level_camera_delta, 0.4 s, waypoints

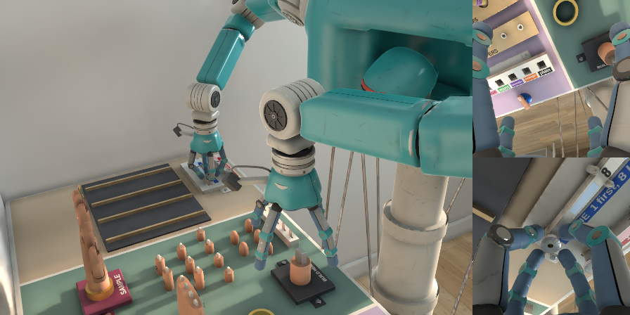R -97 628 1090, 0 100 0, 96 0 28, 25, tips 0 -19 123, 19 0 123, 0 19 123, -19 0 123. L 66 455 583, 0 100 0, -72 0 69, 126, tips 0 73 123, 73 0 123, 0 -73 123, -73 0 123. Base. Camera 666, -2 47 88, 100 4 0

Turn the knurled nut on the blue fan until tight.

R500500500500433501500i500500500m500500500r500500500 L500500500 B500500500
